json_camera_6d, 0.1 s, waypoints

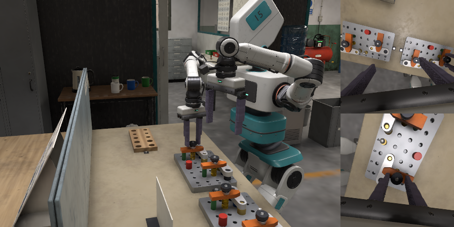R 97 125 1336, 1 95 30, -89 14 -43, 44. L 179 38 1041, 0 95 30, -57 -25 79, 128. Base. Camera 1476, 0 -95 -30
{"right": {"position": [0.097, 0.125, 1.336], "rotation": [0.450, 0.264, -0.853, -0.893, 0.140, -0.427], "gripper": 0.044}, "left": {"position": [0.179, 0.038, 1.041], "rotation": [-0.825, 0.173, -0.538, -0.565, -0.246, 0.787], "gripper": 0.128}, "base": [0.000, 0.000, 0.000]}

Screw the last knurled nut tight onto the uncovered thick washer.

{"right": {"position": [0.102, 0.088, 1.324], "rotation": [0.457, 0.262, -0.850, -0.889, 0.142, -0.435], "gripper": 0.084}, "left": {"position": [0.179, 0.038, 1.041], "rotation": [-0.825, 0.173, -0.538, -0.565, -0.246, 0.787], "gripper": 0.128}, "base": [0.000, 0.000, 0.000]}
